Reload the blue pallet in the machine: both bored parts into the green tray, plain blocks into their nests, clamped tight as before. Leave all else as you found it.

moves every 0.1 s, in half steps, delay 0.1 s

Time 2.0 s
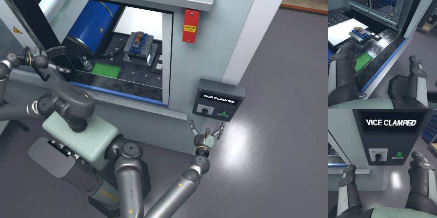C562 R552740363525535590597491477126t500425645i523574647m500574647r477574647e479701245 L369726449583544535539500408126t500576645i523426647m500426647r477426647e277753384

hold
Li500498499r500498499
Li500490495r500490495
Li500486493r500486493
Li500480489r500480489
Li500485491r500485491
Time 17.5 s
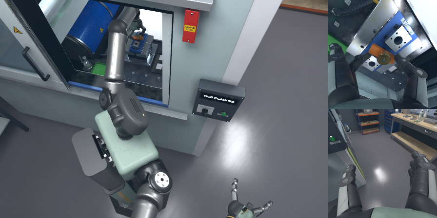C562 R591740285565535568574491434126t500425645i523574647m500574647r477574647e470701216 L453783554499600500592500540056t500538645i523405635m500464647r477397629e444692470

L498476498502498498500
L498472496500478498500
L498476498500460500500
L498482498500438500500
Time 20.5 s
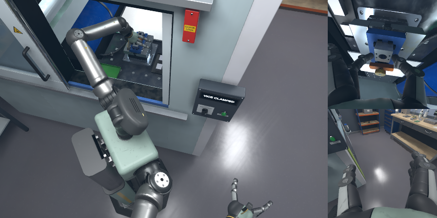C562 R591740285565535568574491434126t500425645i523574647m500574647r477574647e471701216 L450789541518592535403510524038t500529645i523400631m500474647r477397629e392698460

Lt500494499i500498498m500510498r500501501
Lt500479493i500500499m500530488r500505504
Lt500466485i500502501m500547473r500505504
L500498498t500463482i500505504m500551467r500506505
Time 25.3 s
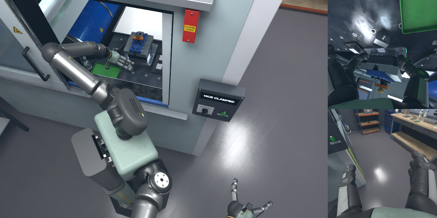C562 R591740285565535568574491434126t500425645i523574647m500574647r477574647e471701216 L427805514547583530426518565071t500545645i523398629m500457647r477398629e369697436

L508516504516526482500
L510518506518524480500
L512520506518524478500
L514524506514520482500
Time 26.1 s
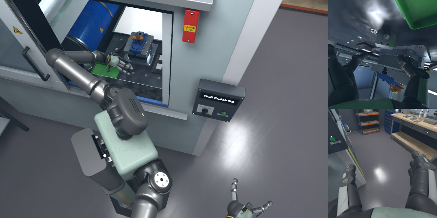C562 R591740285565535568574491434126t500425645i523574647m500574647r477574647e471701216 L432814516571564527452517586071t500545645i523398629m500457647r477398629e366713441

L502498498500500500500
hold
L500500500
hold
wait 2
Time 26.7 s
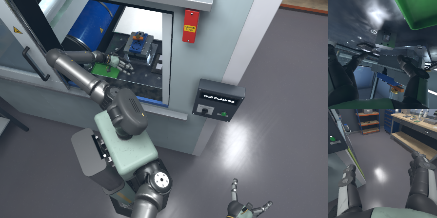C562 R591740285565535568574491434126t500425645i523574647m500574647r477574647e471701216 L432814516572564527452517586071t500545645i523398629m500457647r477398629e366713441

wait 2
L502500500
hold
L502498500
L502498500
hold
L502504500t500497500m500502500
L504518500t500494500m500506500
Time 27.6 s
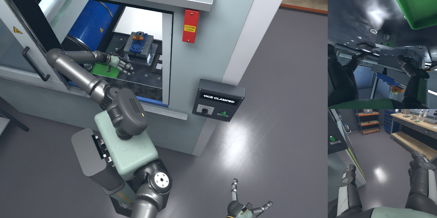C562 R591740285565535568574491434126t500425645i523574647m500574647r477574647e471701216 L432814516571564527452517586071t500545645i523398629m500457647r477398629e366713442

L506532500502500500500t500491500m500509500
L506538502t500489500m500511500
L508536502t500488500m500512500
L506526500t500494499i500501501m500510498r500501500
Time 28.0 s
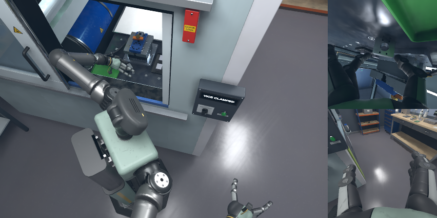C562 R591740285565535568574491434126t500425645i523574647m500574647r477574647e471701216 L434821517572564527452516586053t500537645i523398629m500466647r477398629e367717445

L504514498t500481495i500504504m500529490r500503503
L502506498t500468487i500506505m500547476r500506505
Lt500462483i500506505m500553469r500506505
Lt500463484i500506505m500551471r500507506
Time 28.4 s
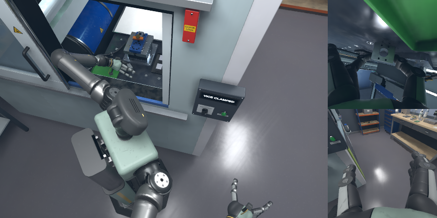C562 R591740285565535568574491433126t500425645i523574647m500574647r477574647e471701216 L434824517572564528452516586044t500532644i523402633m500471646r477401633e368719447

Li500506505m500552471r500506504
Lt500464485i500507505m500551472r500504502
L500496498t500465486m500551473r500503502
L500480498m500550473r500506504
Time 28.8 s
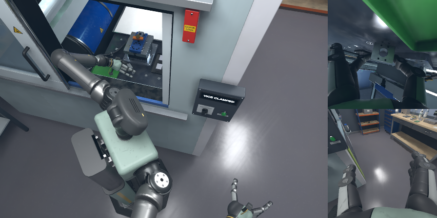C562 R591740285565535568574491434126t500425645i523574647m500574647r477574647e471701216 L434824517571564528452516586043t500531644i523410639m500470646r477410639e368719447

L498462498498500502500t500466487i500504502m500550474r500507504
L494454496496502508500i500505503r500504503
L490460494494504514500i500505503m500549474r500502501
L484474496490504524500i500505503r500501500
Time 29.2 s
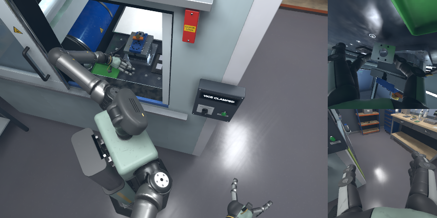C562 R591740285565535568574491433126t500425645i523574647m500574647r477574647e471701216 L433817516569568526452516587043t500531644i523414641m500470646r477415642e367714444

L480488496486504530500r500499499
L480496496484504534500i500502501r500501500
L480498496486504534500r500503501
L480498494486504532500
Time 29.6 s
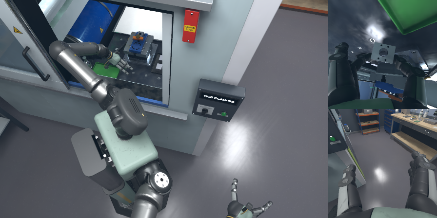C562 R591740285565535568574491433126t500425645i523574647m500574647r477574647e471701216 L428814515552584516451514586043t500531644i523418644m500470646r477416643e373704446

L478498494486506532500i500501500r500504502
L478500494486506534500r500504502
L480500496486504534500
L480500494486504534500i500503501
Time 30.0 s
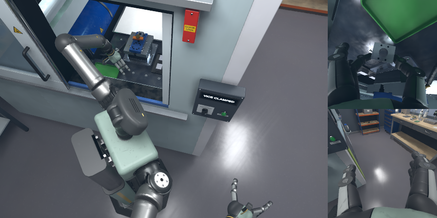C562 R591740285565535568574491433126t500425645i523574647m500574647r477574647e470701216 L423815514530595505452511587043t500531644i523419644m500470646r477421645e381698451

L478500494486504534500
L478500496486504534500
L478500496486504534500
L478500494486506534500
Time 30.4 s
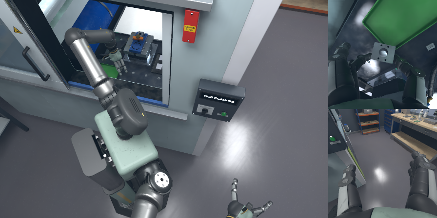C562 R591740285565535568574491433126t500425645i523574647m500574647r477574647e470701216 L418815513506600494452508587043t500531644i523422645m500470646r477422645e392695459

L478500494486506534500
L478500494486504534500
L478502494486504534500
L478502494486504534500
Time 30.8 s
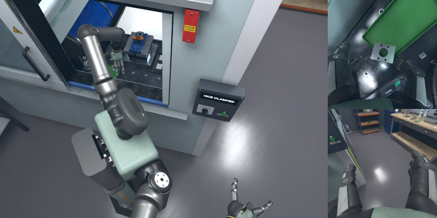C562 R591740285565535568574491433126t500425645i523574647m500574647r477574647e470701216 L412815512477595482453506588043t500531644i523422645m500470646r477422645e409698469

L478502494486504534500
L478502494486504534500
L478502492486504532500
L478508492486504530500
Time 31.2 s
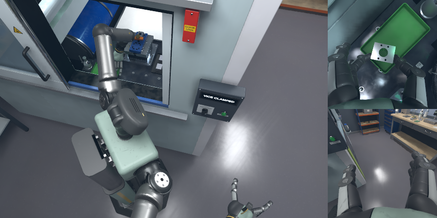C562 R591740285565535568574491433126t500425645i523574647m500574647r477574647e470701216 L408816511456586474455504589043t500531644i523422645m500470646r477422645e421703474

L480514494490504526500
L488522494494502516500
L494522496498502506500
L496514498
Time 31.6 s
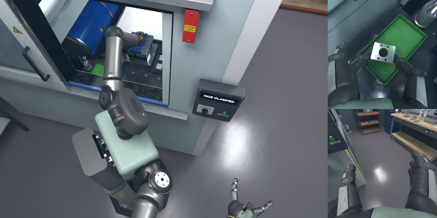C562 R592740285565535568574491434126t500425645i523574647m500574647r477574647e470701216 L404820510442576469456503590043t500531644i523422645m500470646r477422645e435712479

L498504498500500500500
hold
hold
hold
